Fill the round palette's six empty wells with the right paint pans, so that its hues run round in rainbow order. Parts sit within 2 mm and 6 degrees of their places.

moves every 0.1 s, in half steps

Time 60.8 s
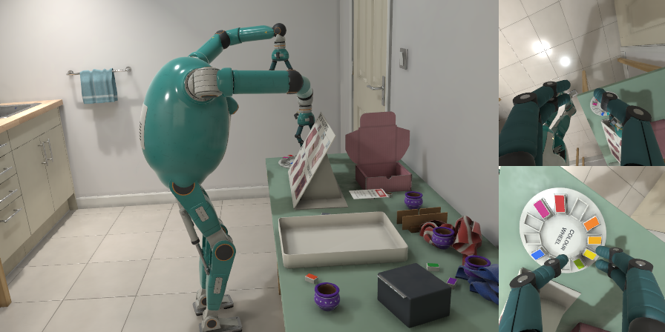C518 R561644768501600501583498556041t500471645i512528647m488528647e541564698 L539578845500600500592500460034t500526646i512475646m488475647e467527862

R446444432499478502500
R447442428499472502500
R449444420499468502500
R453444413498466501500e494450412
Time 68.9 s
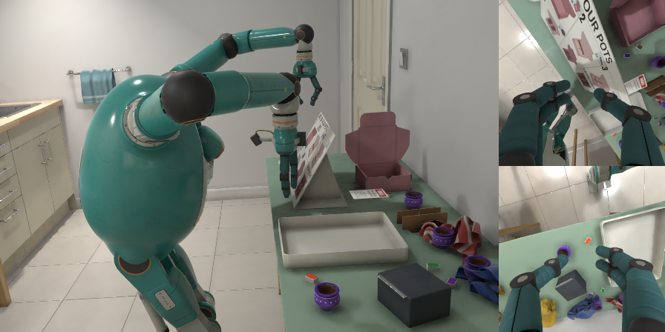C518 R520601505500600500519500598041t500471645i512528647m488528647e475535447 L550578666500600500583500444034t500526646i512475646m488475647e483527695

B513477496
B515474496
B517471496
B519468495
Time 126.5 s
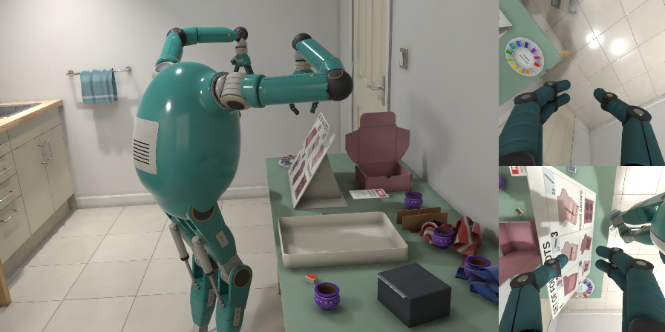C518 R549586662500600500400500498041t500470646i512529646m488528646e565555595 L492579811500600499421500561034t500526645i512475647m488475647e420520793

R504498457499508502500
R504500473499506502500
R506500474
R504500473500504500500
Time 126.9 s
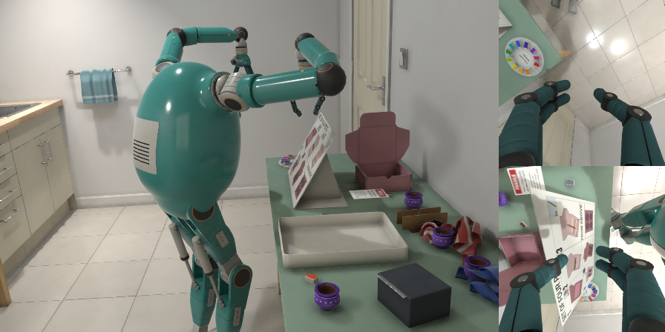C518 R550586654500600500400500503041t500470646i512529646m488528646e558549583 L492579811500600499421500561034t500526645i512475647m488475647e420520793

R504500473500506500500
R504500473500506500500e459462461
R504500473500506500500e466480466
R504502464500506500500e488538474 Le500498500
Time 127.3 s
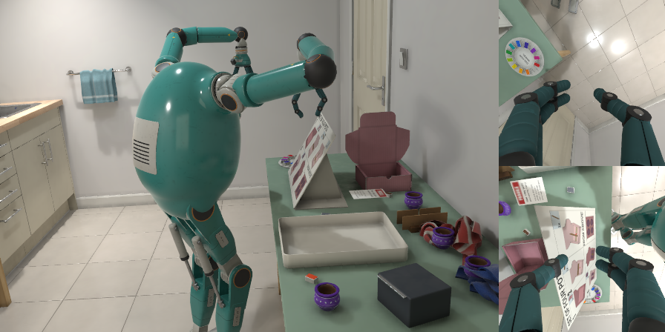C518 R551586648500600500400500507041t500470646i512529646m488528646e550543575 L492579811500600499421500561034t500526645i512475647m488475647e420520793

R507502454500506500500
R509504448500508500500
R506504448498510499500e487566479
R507506444498510499500e467534465
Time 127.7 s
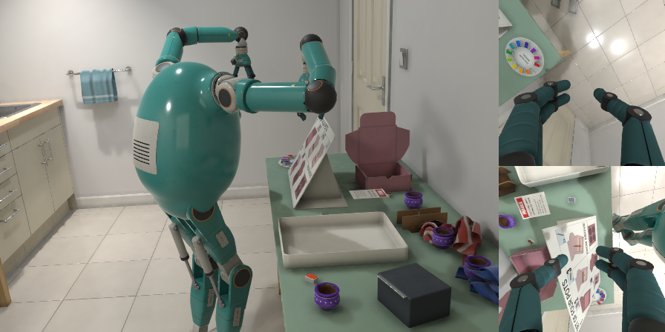C518 R552586637500600500401500513041t500470646i512529646m488528646e548561570 L492579811500600499421500561034t500526645i512475647m488475647e420520793

R507508435498508499500e450518451
R506510433500508500500e441508446
R509514427499510502500e432508444 Le501496498
R510526412497512500500e418516442
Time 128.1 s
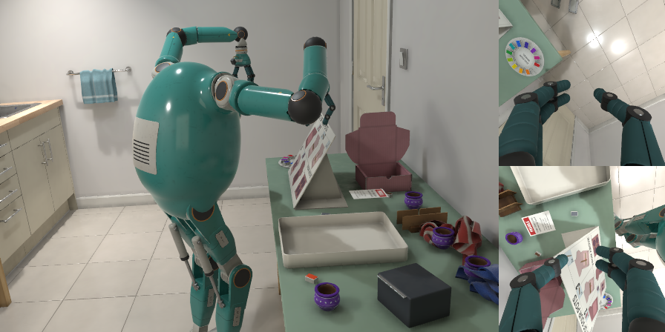C518 R554588625500600501402500518041t500470646i512529646m488528646e535565558 L492579811500600499421500561034t500526645i512475647m488475647e420520792

R509540404498512499500e403528441
R508552408498510499500e401518450
R508562418498508499500e408518460
R507566435498506499500e425518472
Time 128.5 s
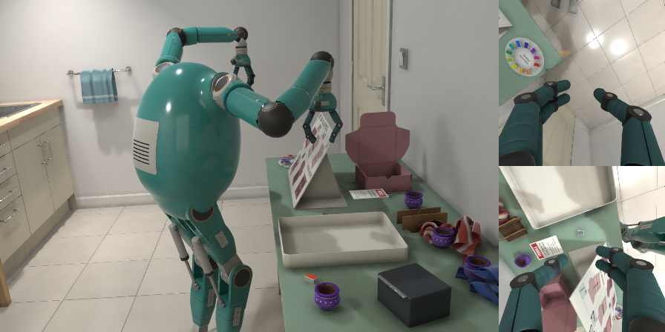C518 R556600603500600500404500527041t500470646i512529646m488528646e514570547 L492579811500600499421500561034t500526645i512475647m488475647e420520793

R504572451498504499500e435498478
R503588459e442494483
R504600464e451514490
R502604476
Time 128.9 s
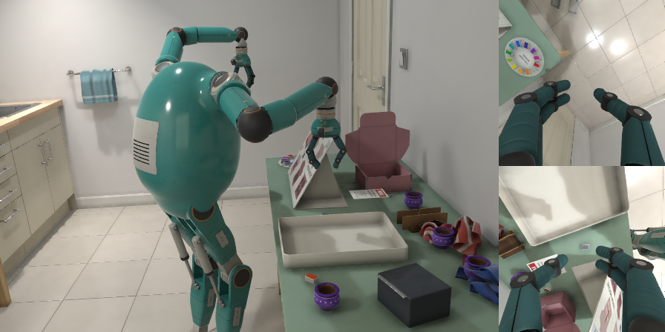C518 R557619593499600500404500528041t500470646i512529646m488528646e501571544 L492579811500600499421500561034t500526645i512475647m488475647e420520792

R500600484e476544504
R499584492e481546505
R500562497
R500532500
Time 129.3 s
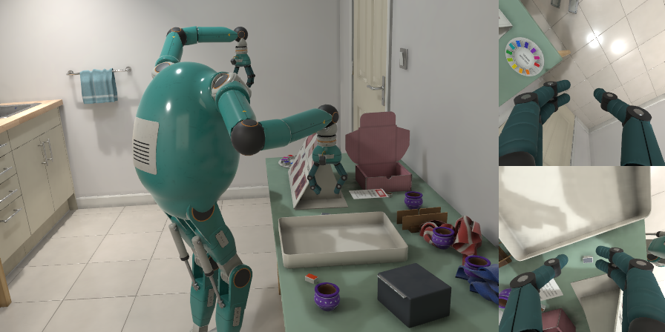C518 R557637590500600500404500528041t500470646i512529646m488528646e498579545 L492579811500600499421500561034t500526645i512475647m488475647e420520792

hold
hold
hold
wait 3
R498500499
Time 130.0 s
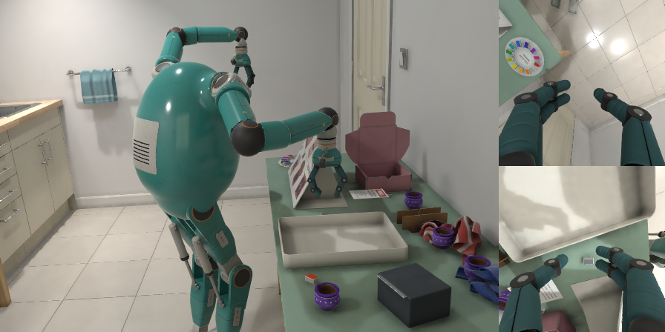C518 R557638591500600500404500529041t500470646i512529646m488528646e497580545 L492579811500600499421500561034t500526645i512475647m488475647e420520792

hold
hold
hold
B499499496
B497498485
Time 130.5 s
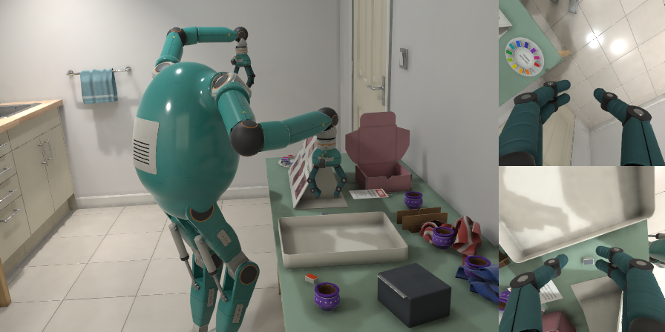C518 R556638590500600500404500529041t500470646i512529646m488528646e497580544 L492579810500600499421500561034t500526645i512475647m488475647e420520792

R501500498 B494496471
B492494457
B490492445
B488491437
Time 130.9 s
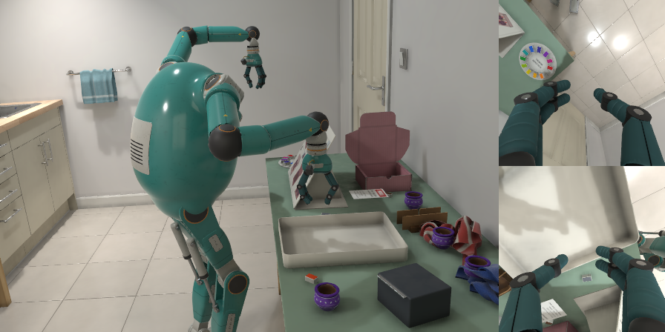C518 R545638573500600500409500541041t500470646i512529646m488528646e480580535 L509579800500600499429500570034t500526645i512475647m488475647e435520791

B487491432
B486491429
B486491429
B487491433
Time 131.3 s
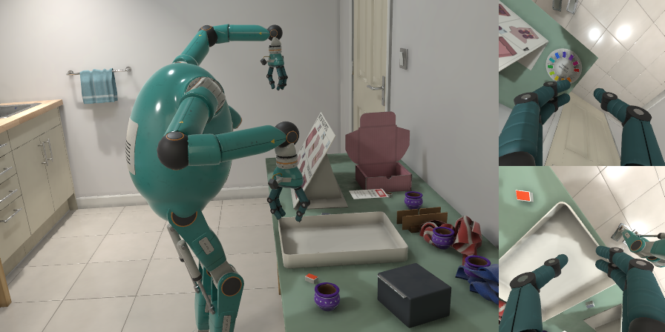C518 R520638547500600500419500559041t500470646i512529646m488528646e448580524 L533579776499600500446500584034t500526645i512475647m488475647e459520784

B489492440
B491493450
B493495461
B495497475
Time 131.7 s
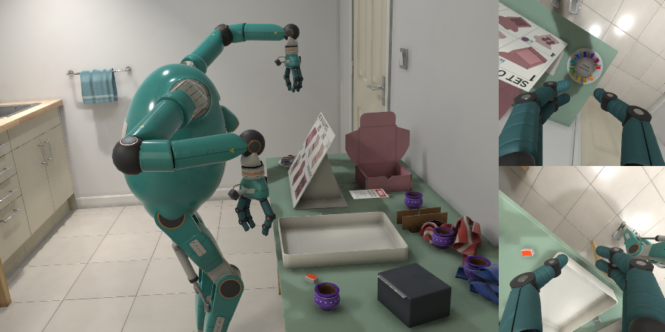C518 R500638533500600500429500570041t500470646i512529646m488528646e424580521 L546579758499600500458500591034t500526645i512475647m488475647e475520775

B498499489
hold
hold
hold
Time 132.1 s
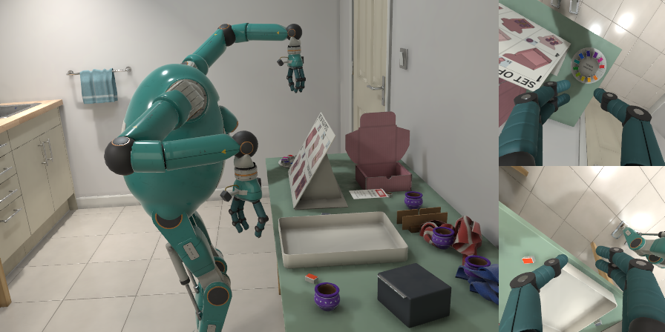C518 R495638531500600500431500573041t500470646i512529646m488528646e421580521 L549579754499600500461500592034t500526645i512475647m488475647e477520774

hold
hold
hold
hold
E494497
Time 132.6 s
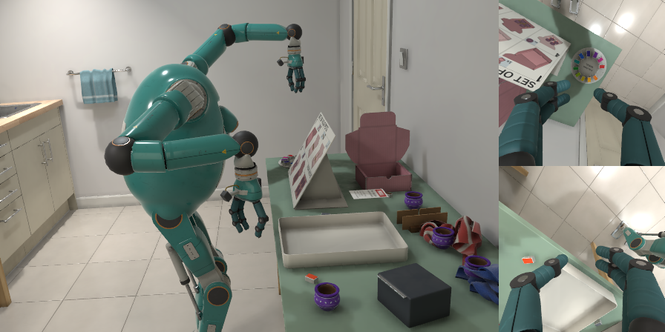C518 R495638531500600500431500573041t500470646i512529646m488528646e421580521 L549579754499600500461500592034t500526645i512475647m488475647e477520774

E472488
E440473
E407458
E385447
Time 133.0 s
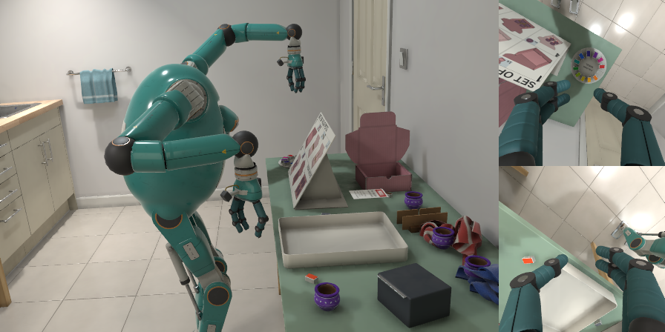C518 R495638531500600500431500573041t500470646i512529646m488528646e421580521 L549579754499600500461500592034t500526645i512475647m488475647e477520774

E378444
E387449
E413460
E448476
